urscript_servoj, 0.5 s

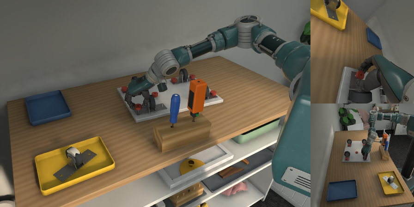R joints 98 45 -111 101 62 -45 31, 608 -120 49, 12 -18 -98, 82 58 -1, 23, tips 15 27 124, 23 65 125, 6 65 125, -10 43 56, -22 42 51. Torso joints 610. Base. Camera 128 501 557, 46 -71 -54, -83 -55 3
servoj([1.7034, 0.7891, -1.9444, 1.7635, 1.0785, -0.7805, 0.5476])
rq_move(194)
set_thumb([0.015, 0.027, 0.124])
set_index([0.023, 0.065, 0.125])
set_middle([0.006, 0.065, 0.125])
set_ring([-0.010, 0.043, 0.056])
set_little([-0.022, 0.042, 0.051])
set_torso([0.610])
set_base([0.000, 0.000, 0.0000])

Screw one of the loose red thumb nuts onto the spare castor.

servoj([1.6860, 0.7874, -1.9455, 1.7584, 1.0594, -0.7713, 0.5562])
rq_move(234)
set_thumb([0.015, 0.032, 0.123])
set_index([0.023, 0.063, 0.124])
set_middle([0.007, 0.062, 0.124])
set_ring([-0.010, 0.043, 0.057])
set_little([-0.021, 0.041, 0.052])
set_base([0.000, 0.000, 0.0006])
